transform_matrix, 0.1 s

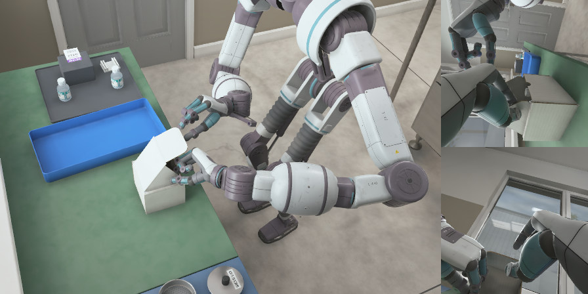R 562 170 237, 91 27 -30, 32 -4 95, 20, tips 21 30 154, 22 87 155, 9 55 93. L 636 243 139, 70 -40 -59, 31 92 -25, 0, tips 22 -47 153, 25 -66 154, 9 -56 79. Base. Camera 1002 1073 1234, -36 -58 -73, -87 48 5
right matrix: -0.248 0.319 0.915 0.562 0.960 -0.043 0.275 0.170 0.127 0.947 -0.296 0.237; gripper: 0.020; thumb: 0.021 0.030 0.154; index: 0.022 0.087 0.155; middle: 0.009 0.055 0.093
left matrix: -0.641 0.309 0.703 0.636 0.009 0.918 -0.396 0.243 -0.768 -0.247 -0.591 0.139; gripper: 0.000; thumb: 0.022 -0.047 0.153; index: 0.025 -0.066 0.154; middle: 0.009 -0.056 0.079
base: 0.000 0.000 0.000

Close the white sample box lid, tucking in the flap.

right matrix: -0.219 0.313 0.924 0.573 0.969 -0.043 0.244 0.178 0.116 0.949 -0.293 0.232; index: 0.022 0.086 0.155
left matrix: -0.641 0.311 0.702 0.636 0.010 0.918 -0.397 0.242 -0.768 -0.247 -0.591 0.139; thumb: 0.024 -0.056 0.150; index: 0.027 -0.056 0.150
